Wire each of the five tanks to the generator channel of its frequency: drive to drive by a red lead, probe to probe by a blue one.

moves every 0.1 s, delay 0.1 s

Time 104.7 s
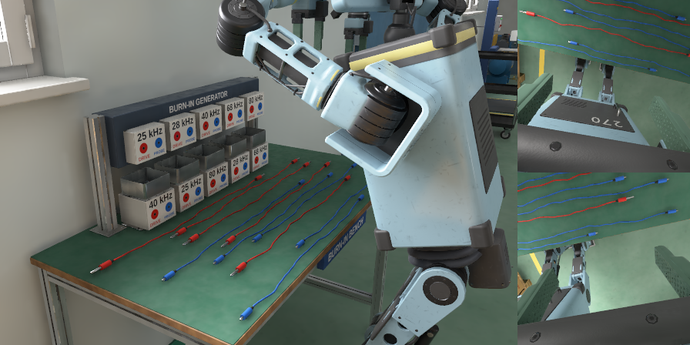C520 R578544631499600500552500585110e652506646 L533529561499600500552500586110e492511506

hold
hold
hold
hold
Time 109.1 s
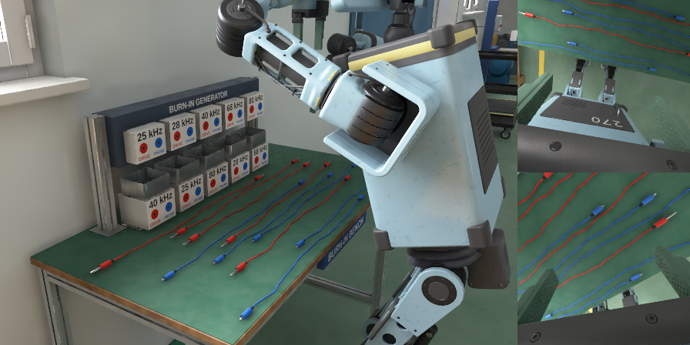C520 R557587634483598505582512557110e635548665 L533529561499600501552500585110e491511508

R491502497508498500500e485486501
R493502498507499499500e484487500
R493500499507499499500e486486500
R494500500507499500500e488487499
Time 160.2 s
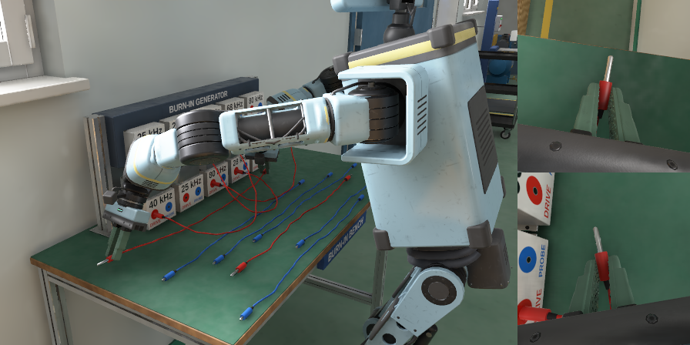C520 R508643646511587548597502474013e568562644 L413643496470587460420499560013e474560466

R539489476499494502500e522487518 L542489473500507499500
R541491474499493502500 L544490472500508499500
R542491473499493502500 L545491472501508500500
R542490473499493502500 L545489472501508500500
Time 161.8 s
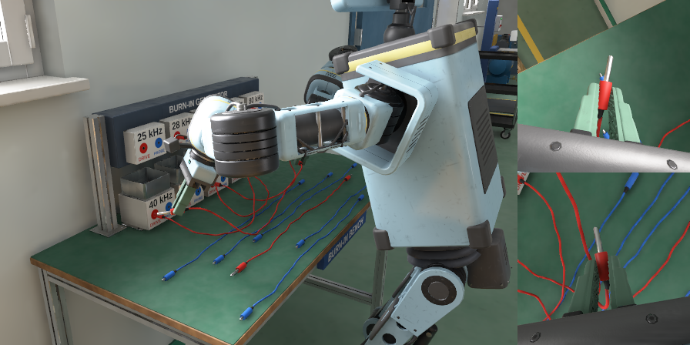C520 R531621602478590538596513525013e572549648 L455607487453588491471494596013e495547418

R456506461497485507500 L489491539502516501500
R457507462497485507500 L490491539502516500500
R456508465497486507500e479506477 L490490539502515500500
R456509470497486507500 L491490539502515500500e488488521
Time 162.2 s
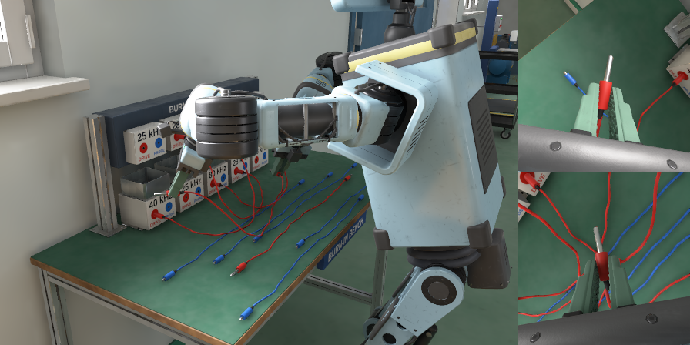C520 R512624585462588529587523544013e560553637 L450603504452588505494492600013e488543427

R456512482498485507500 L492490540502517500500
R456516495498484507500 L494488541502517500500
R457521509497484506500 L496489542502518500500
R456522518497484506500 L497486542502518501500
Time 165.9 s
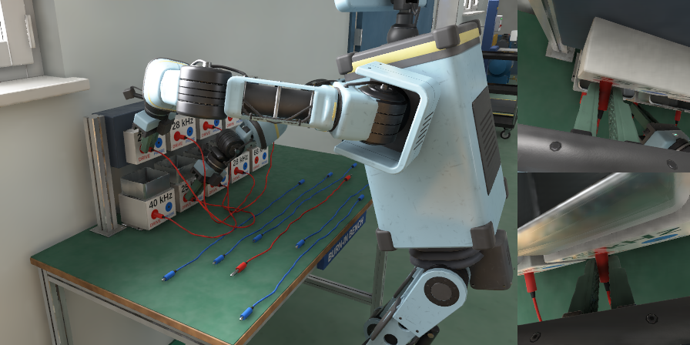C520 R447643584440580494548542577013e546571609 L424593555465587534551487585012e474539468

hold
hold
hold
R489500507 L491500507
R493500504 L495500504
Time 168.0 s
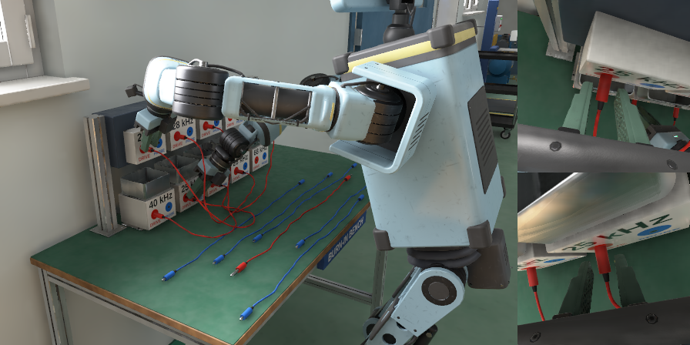C520 R450641583438578495547542577026e547566615 L426590553464586536552486584026e475537463

R528480492502500499500e506475518 L519481484
R533481487503500497500 L522485481499500500500
R537479481504500495500 L525486478498500500500
R541480478505500494500 L527489476497500499500
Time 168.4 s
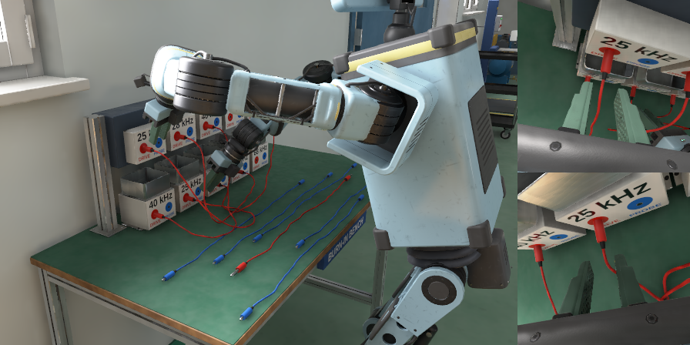C520 R461633579439579497548540578026e550556623 L434583547464586536552487584026e478533454

R543481478505500494500 L527492475496499499500
R542483482505502494508 L525495475496497500508
R538487493505505494500 L519501477497494500500
R534492504504509494500 L512508479498491500500
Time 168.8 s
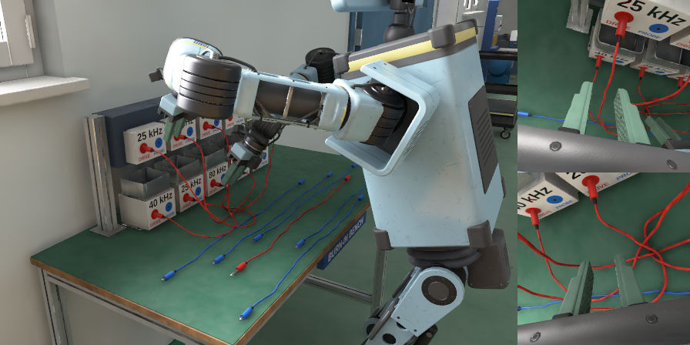C520 R479624571446584503552530580030e551547625 L446579536463588531550491586027e481532444

R529497517503513495500 L505516481498487500500e503501492
R525501526502517496500 L501520482498483500500
R523503532501519496500 L498522482498482500500
R523503533502519496500e509496512 L497524482499481500500
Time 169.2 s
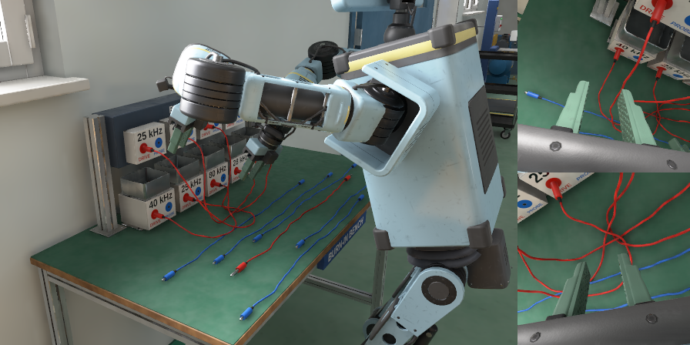C520 R492622577453587516567523570034e553543628 L449585527458588521533493594034e483533440

R523503533502519496500e509495512 L497524482499481500500
R523503532502518497500 L498524482499481500500
R523504533502519497500 L498525482498481501500
R523503533501519497500 L497523483498481501500
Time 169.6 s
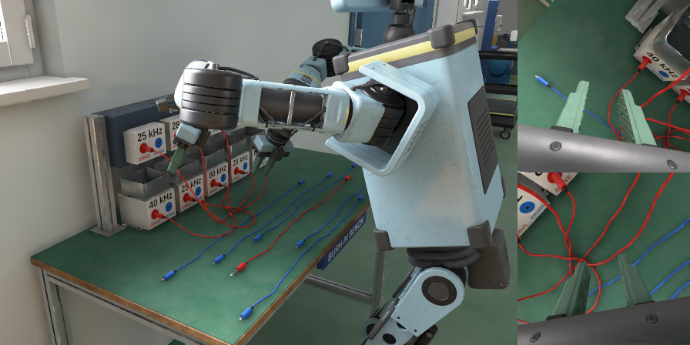C520 R503624593466589531587517546034e559542636 L448597518454589505502495600034e481537441

R523503533501519496500 L498524482499482500500e498505503
R523503532502519496500 L498523482499482500500
R523503531502518496500 L499523481499481501500
R524506531501518496500 L499525481498481501500
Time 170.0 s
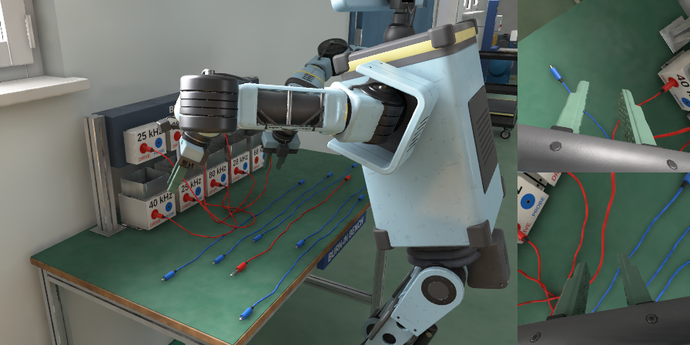C520 R513625607481589541597512520034e565543642 L447607511454588491474497597034e480540443

R524507532501519497500 L499524482498481501500
R523508532502519497500 L500525482499481500500
R523510531502519497500 L501525481499481500500
R523510530502519497500e512504510 L500525481499482500500
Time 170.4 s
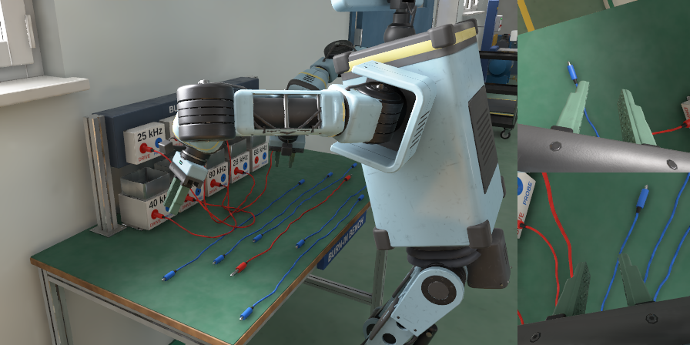C520 R523629621498589545599507492034e571545648 L447618503459588476447498585034e479545445

R523511530502519496500 L500526481499482501500e497509506
R522511530501518496500 L501526481499481501500
R520514527501517497500 L501525484499482500500
R517517523501516498500 L502527486499484500500
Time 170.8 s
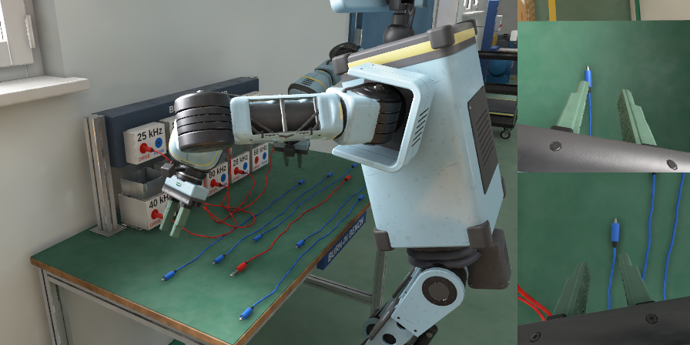C520 R532633632513588546595502468034e576547651 L447628495465587466428499570034e478548446

R513519516501513498500 L502527489499488500500
R508518510501509498500 L501524493499491500500
R504515505501505499500 L500517497500495500500
R502510502 L500511500500497500500
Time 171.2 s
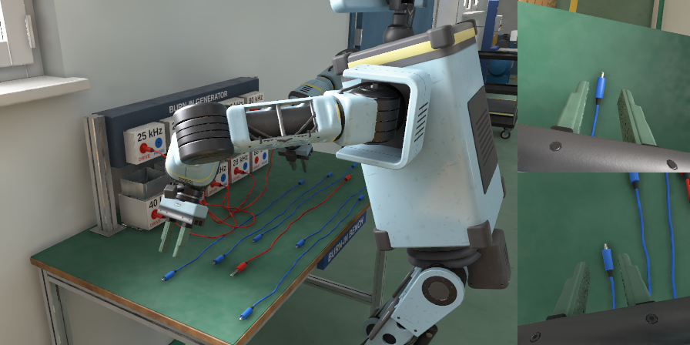C520 R538641640525587543587500450034e578552653 L448639491473587458416500554034e477554449

R500505500500501500500 L500505500
hold
L500500500
hold
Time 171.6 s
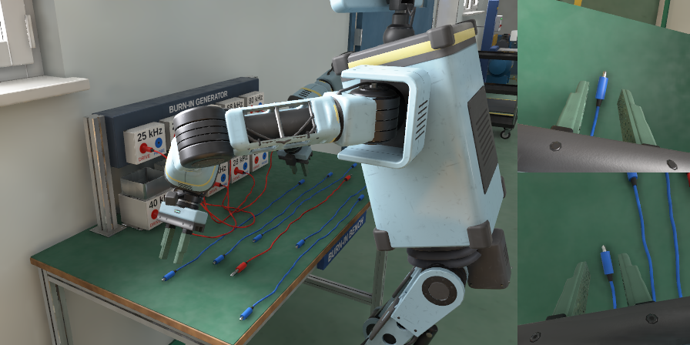C520 R538643640526586543585500448034e578554653 L448642491474587457414500552034e477555450

R500501500500500500488 L500501499500501500487
R501504500 L499504498
R501508501 L498508497
R501512501 L497512496
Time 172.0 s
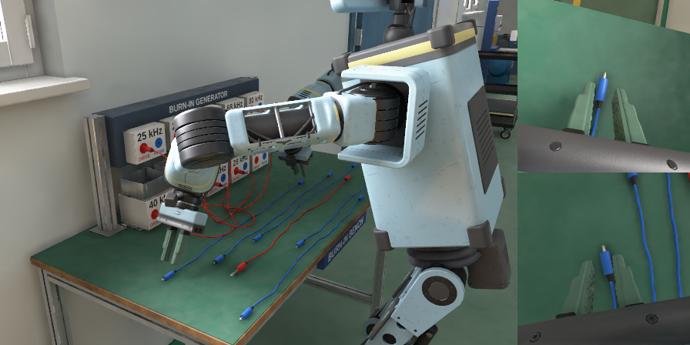C520 R539645641526586543585500448022e578555652 L447644490474587457415500553021e477556450

R502514502500501500500 L497515496
R501514501 L498514497
R500513500 L500512499
R500510500 L500510500
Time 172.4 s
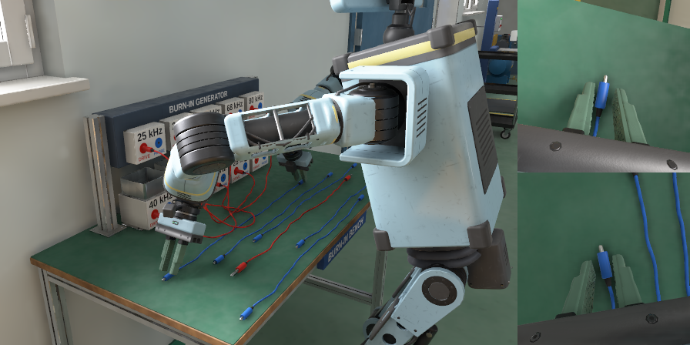C520 R539650641527586543585500447022e577558652 L447649489474587457415500552021e477558451

R500506501 L500507501
R500503500 L500504501
hold
hold
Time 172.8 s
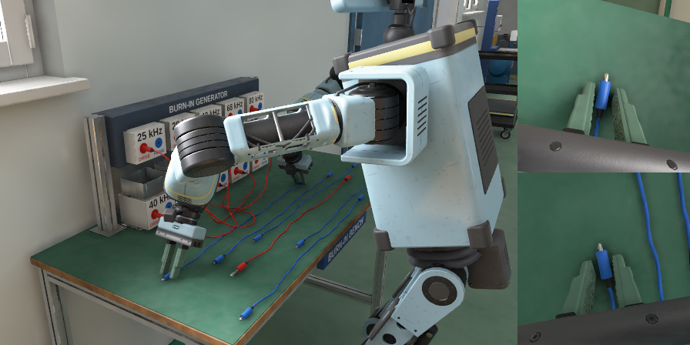C520 R539652641527586543585500447022e577560651 L447651489474586457415500552021e477560452

R500502500500500500478 L500501500500501500479
hold
hold
hold
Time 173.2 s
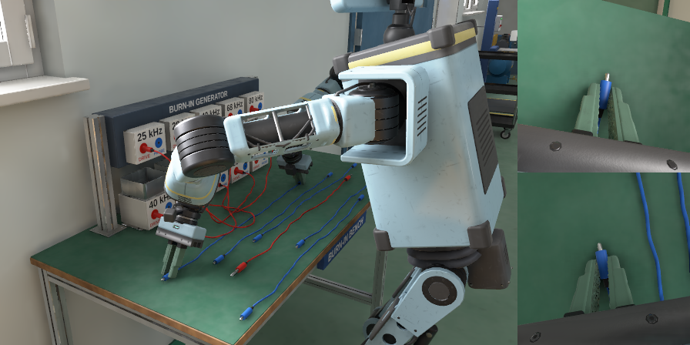C520 R539652641527586543585500447011e577560651 L446651489473586458415499553011e477560452

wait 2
R502499499 L502498498
R504495498500499500500 L504495497
R507487496500498500500 L507488496500502500500
R510481494500497500500 L510482495500503500500
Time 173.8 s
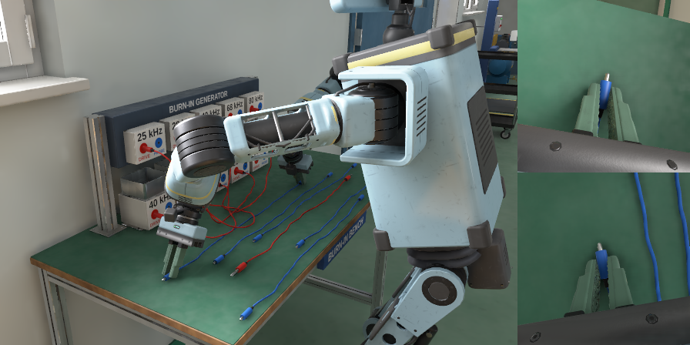C520 R540652640526586543585500448011e577559652 L447650488473586458415500553011e477560451

R514477490500495500500e508481506 L514479492500505500500e506486482
R518476487500492499500 L518478489500508500500
R522476485500488499500 L523477487500511500500
R525477483500486499500 L526478486500514499500
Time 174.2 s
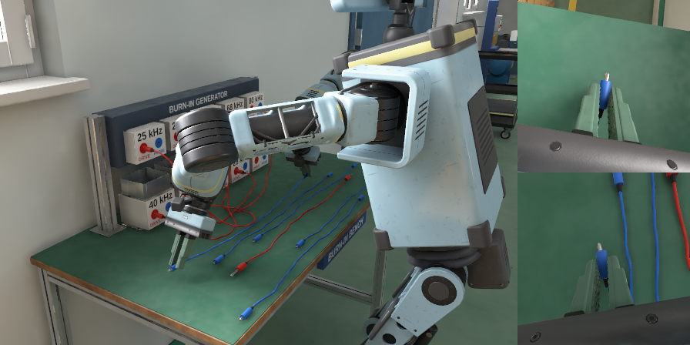C520 R546641636522586546590500457011e582550655 L454641484468587461421499562011e481553439

R524473483499486498500 L525476487499515498500e518498466
R522468483499486497500 L524475488498513496500
R518462485499488495500 L521473491498511494500
R513459486499490494500 L518471496498510493500
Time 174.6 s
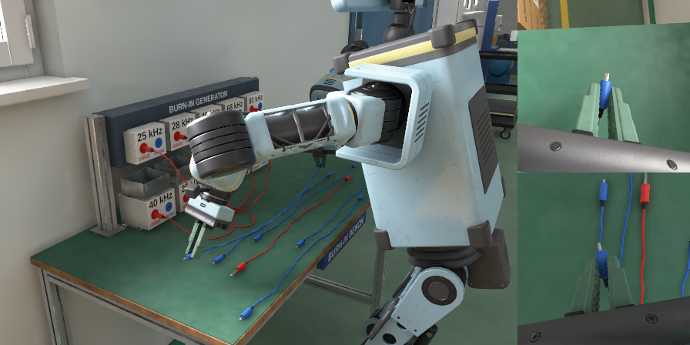C520 R556630629514586548597498475011e586544657 L464631480464587466434502575011e487552428

R504460488499490494500 L515474505497510493500
R495465491499489495500e498475494 L513481515498511495500
R482473494499487498500 L510490529499513497500
R471480496499484500500 L507498541501515499500
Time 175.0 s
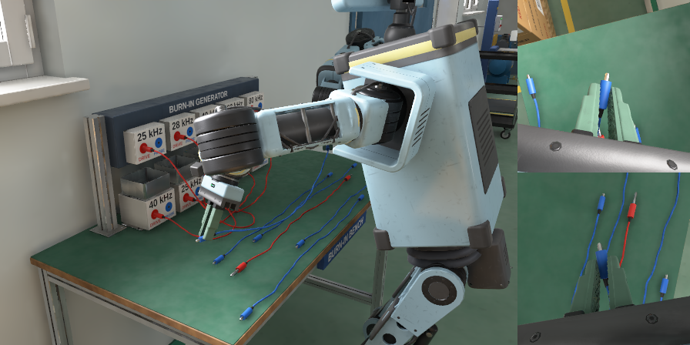C520 R558613624513586549599490491011e588534656 L471621482467589470448510585011e489549425

R464486498499483502500 L506504549502516501500
R460488498499482503500 L505506553503517503500e478497545
R459489498499482503500 L505507554503518503500e481498547
R459489498500482504500 L505507555504518503500e485501546
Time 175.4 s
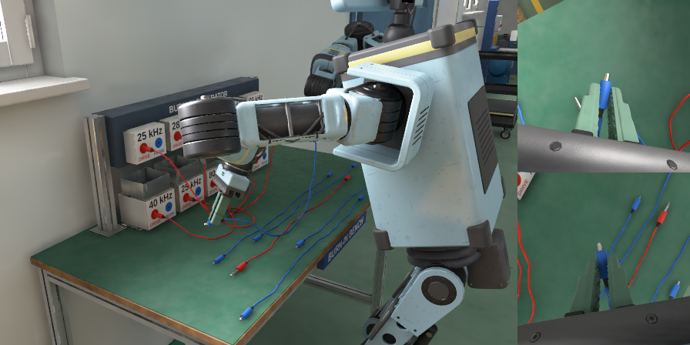C520 R543606622499587549598492516011e585529653 L474621501460589480469508595011e480548442

R459490498499482504500 L506507555504518503500e488503545
R459490497499482503500 L505507554503518503500
R460489497499482503500 L501508551503518502500
R460489496499481503500e495495495 L496511547503518502500
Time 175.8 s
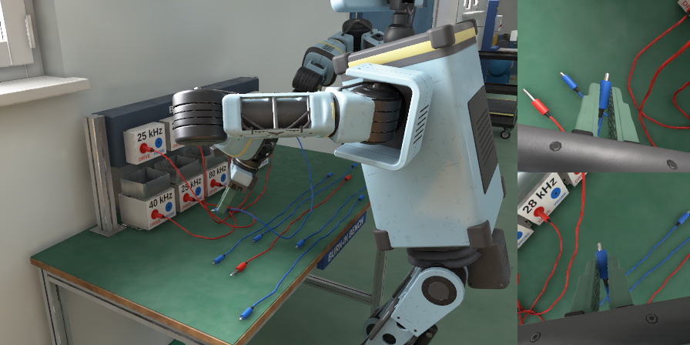C520 R526601621482587546591497542011e582527651 L476624525452588495495503600011e474549462

R459490495500481502500 L488515539502519501500
R459490494500482501500 L481517532501519501500
R459491494500482500500 L474519526501518500500
R459492494500482500500 L471521523501517500500
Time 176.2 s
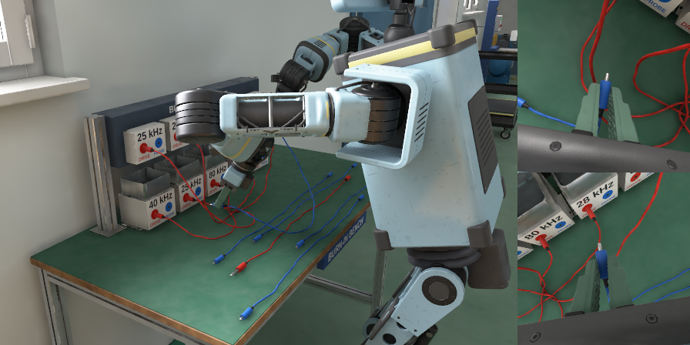C520 R506596619467587538574499567011e577526648 L470631544451587512526501597011e473553472

R461493497499484501500 L469520521501516500500e500504504
R464495500499486501500 L470517519501514500500
R470498505500489500500 L472513515500510500500
R476500507500492500500 L477510512500507500500
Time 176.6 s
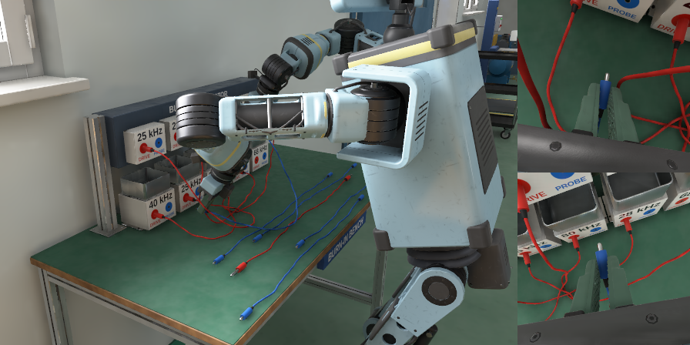C520 R491594618460587529558500581011e574527646 L458638552455586523545500589011e473554474

R483501506500496501500 L483507508500505500500
R490501505500498500500 L489504504
L495501502
R499500501
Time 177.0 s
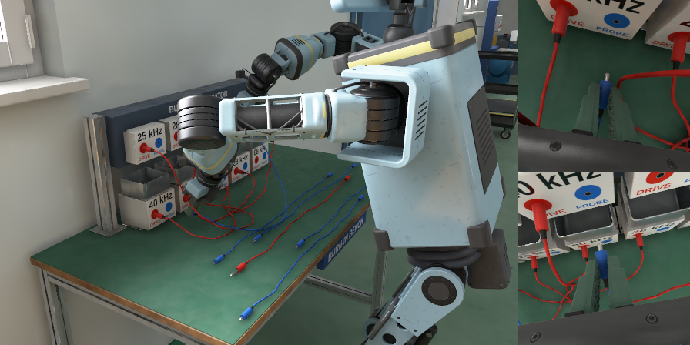C520 R483594620458587526552500586011e571529644 L450641556457587526552500585011e473555476

hold
hold
hold
hold
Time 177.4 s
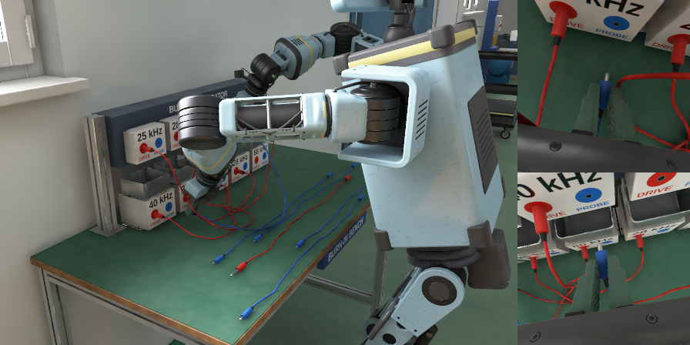C520 R483594621458587526552500586011e571529644 L450641557457587526552500586011e473555477

hold
hold
hold
R496499502 L496500502
R492499505 L491500505
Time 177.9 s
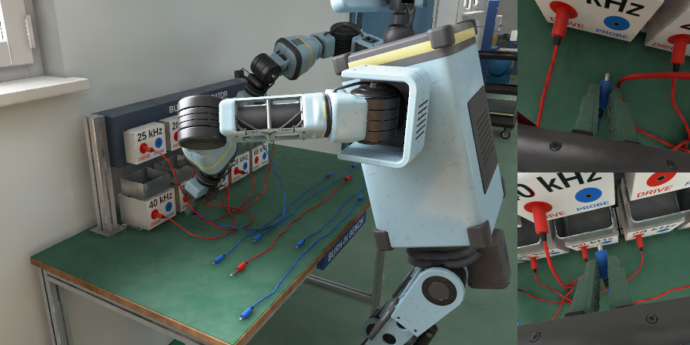C520 R482594621458587526552499586011e571530644 L449641557457587526552500586011e473555477

R487499507 L486501508
R484499509 L483501510
R483499510500500501500e493501494 L482500511
R484499510 L484500510
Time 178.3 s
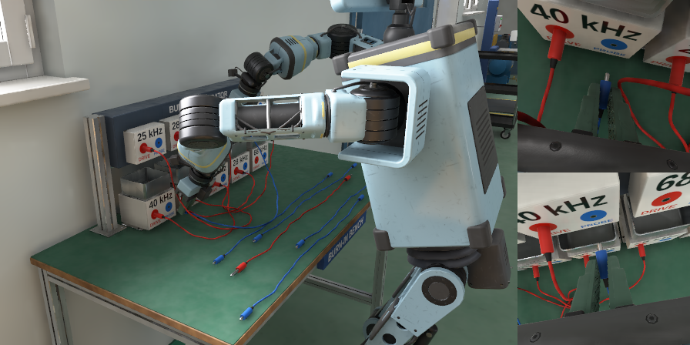C520 R477594624458587526552500586011e569531643 L443641560457587526552500586011e473556479

R487499508 L487500508
R490500506 L490500506
R491499505 L491499506
R491499505 L491499506
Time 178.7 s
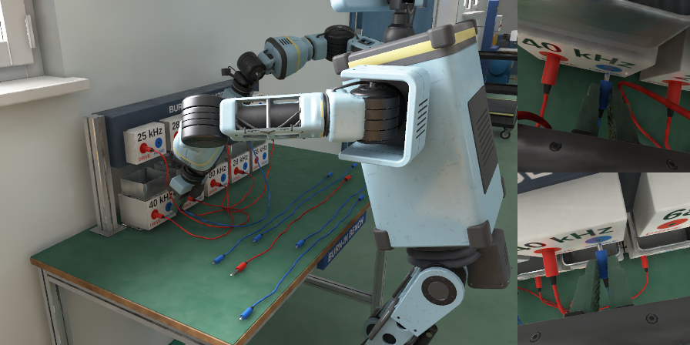C520 R471593627457587526552500586011e566532640 L438641564457587526552500586011e474557484

R491500506 L491500505
R489500507 L490500506
R488500508 L487500507
R486500509 L485500509501500502500
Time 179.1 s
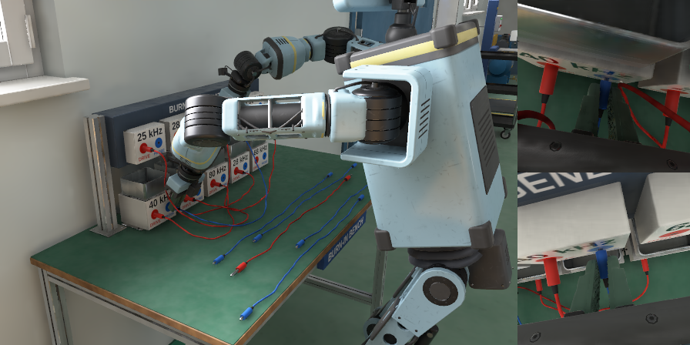C520 R470593628458587526552500586011e564533639 L436641565458587525552500586011e474557486

R486500509 L485501509
R485499509 L485500509
R485499509
hold
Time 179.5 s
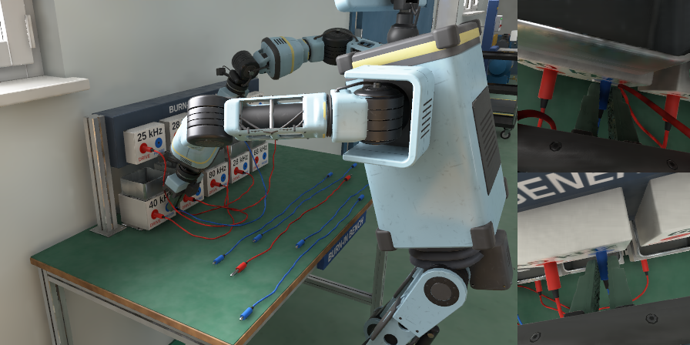C520 R469593629460588525552499586011e562534637 L435641565459588524552501586011e475558488

hold
R490499506 L490500506
R495499504 L494500504
R499499501 L498500501
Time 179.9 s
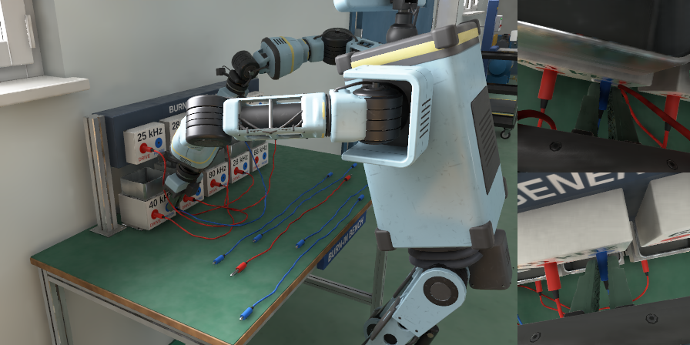C520 R469593629459588525552499586011e563534638 L435641565458588524552501586011e474558487

R502499499 L501499499
R503499499 L502499499
hold
hold
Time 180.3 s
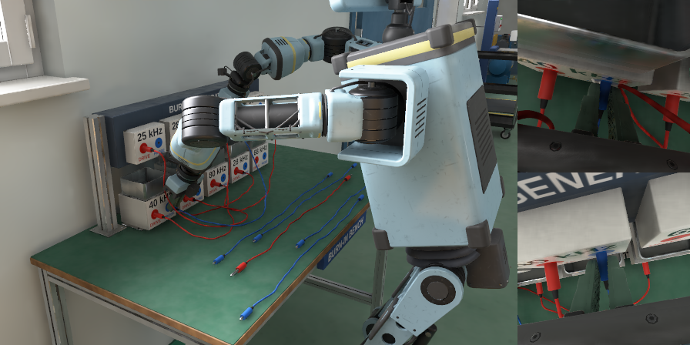C520 R469593629457586526551500586011e565533640 L435642565457586526552500586011e474557486

R502499499500500499515 L501499499500500500515
hold
R502499499500500500500
hold
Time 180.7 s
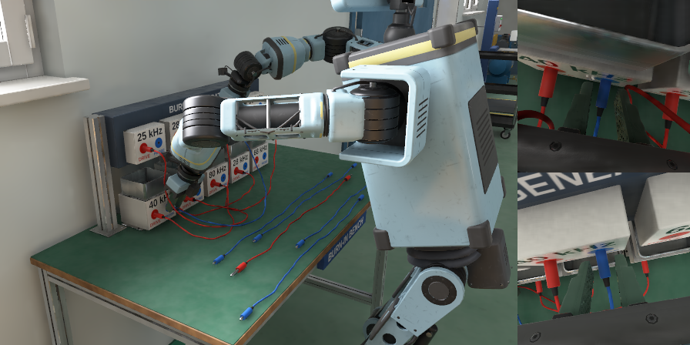C520 R470593628457587526551500586026e565533640 L436641565457586526552500586026e474557485

hold
R500499499 L501499499
R501498498 L502498499
R505494497 L504494497
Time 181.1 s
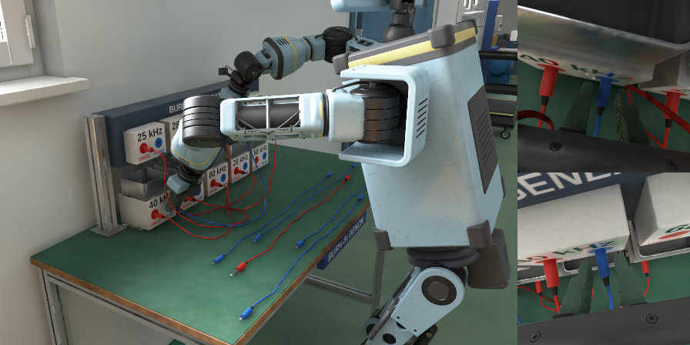C520 R470593628457587526551500586026e565532640 L436641564457586526552500586026e474557485

R509490495 L508490495e499489493
R513485493 L513485492
R517482490 L518482488
R522483489 L522480483
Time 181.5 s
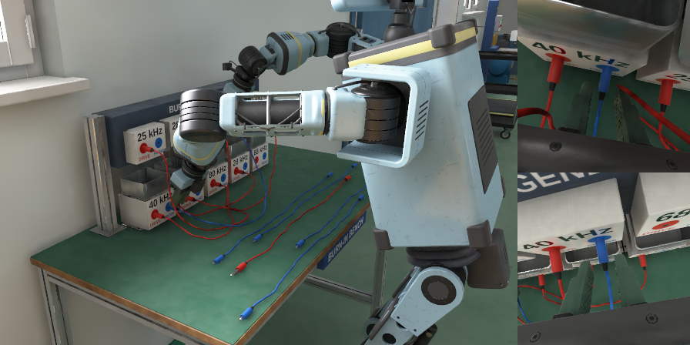C520 R474588626457586526551500586026e567529641 L440636562457586526552500586026e474553482

R527484488500500499500 L526479479500500499500
R531487487499500498500 L532481473499500498500
R534489487499501498500e519485508 L536482470
R536492489499501498500 L536483468499499498500
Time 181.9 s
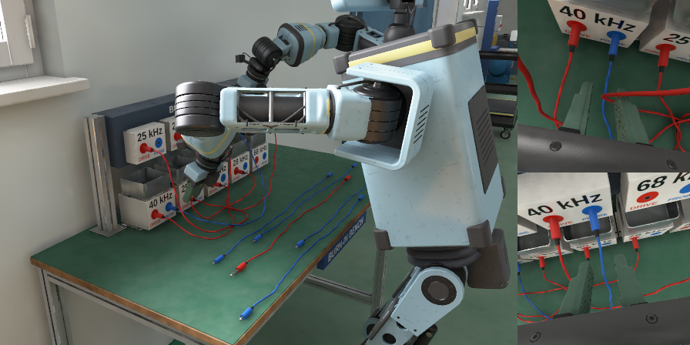C520 R486582620458587525551500586026e574524644 L453628552458587526552500586026e473548471

R536495491499502498508 L534485468499498498508e504488474
R534501498499506499500 L527488472499494499500
R532508504500510499500 L520493476498490499500
R529517512500514499500 L511499482499486499500
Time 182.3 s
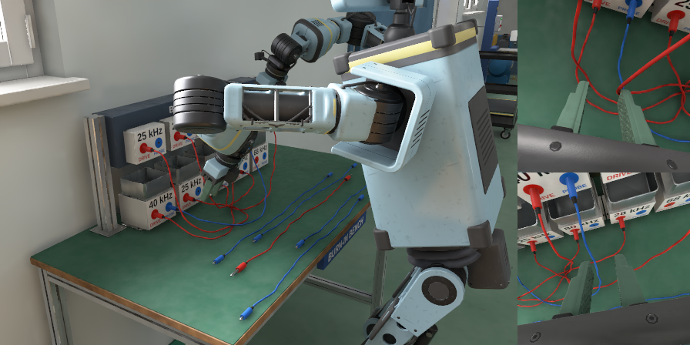C520 R503582618462588528559500581026e584520649 L468622538458588521544500590034e475543458

R527520517500517499500 L505501486500484500500
R527523520500518500500 L502503487499482500500
R527524520501519500500 L502504488499481500500
R527525520501519500500e507508506 L502504488499481501500
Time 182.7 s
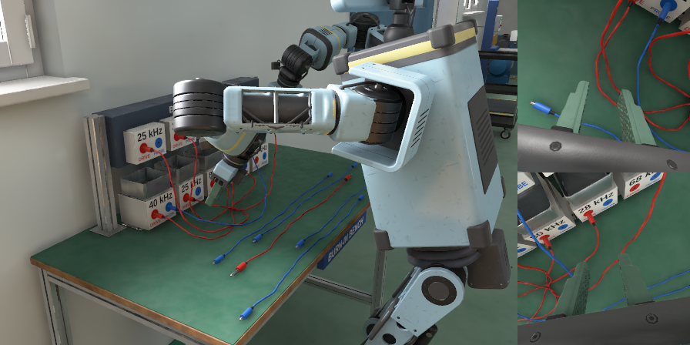C520 R513590625469588536575500566034e588522652 L469622533454588511523500597034e475544459

R527524520501519500500e508507506 L501503487500481501500
R527523519501519500500 L501503487500481501500
R527524519500519500500 L502504487500481500500
R527524520500519500500 L502503488500481500500
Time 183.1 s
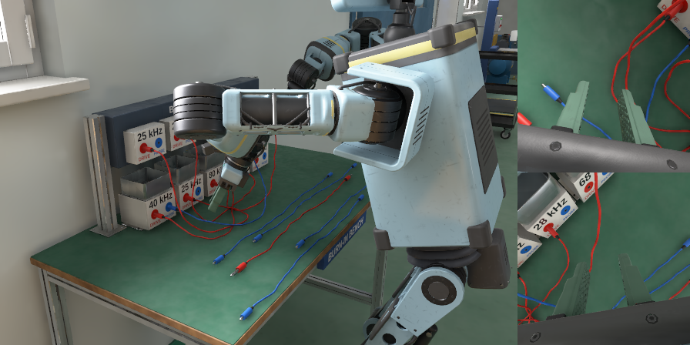C520 R525600634481588544591499541034e591526655 L470624527452588497495501600034e474547462

R528524519501519500500 L502504488499481501500
R528524518501519500500 L503504488499482501500e499503507
R528524518501519500500 L503505487500482500500e500502506
R528524518501519500500 L503506487500481500500e499504502
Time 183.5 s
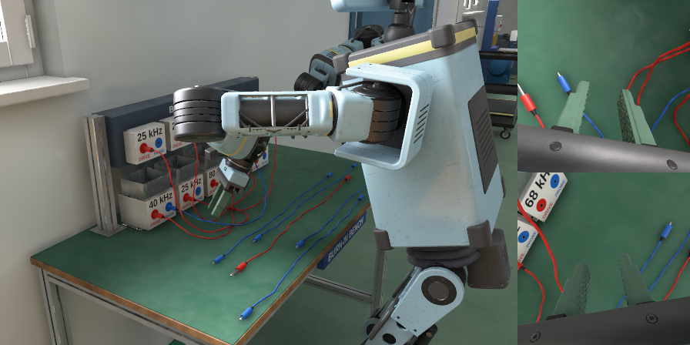C520 R539612643496587549599499510034e597534660 L471626521455587482464501593034e474549464

R529525517500519500500 L504507487500481501500
R530525517500519500500 L505509487500481501500
R531525516501518500500 L504510486499481501500
R531526515501518500500e518523506 L505511485499481500500
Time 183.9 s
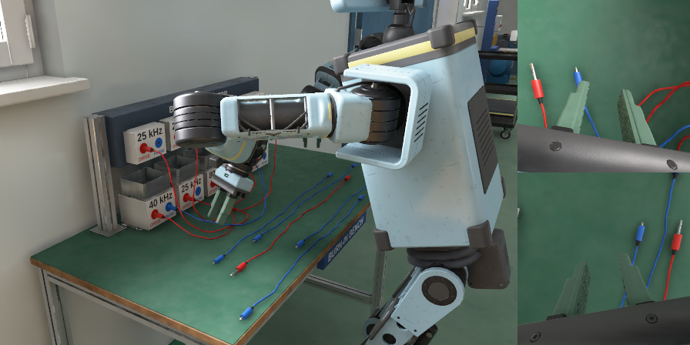C520 R552623651510587549598499482034e603541663 L473630515461587469439500579034e474553465

R530526514501519500500 L505511486500482500500
R527527513500518500500 L505512488500483501500
R523528512500516500500 L504515490500484501500
R517526508500512500500e508518501 L503518492500487500500
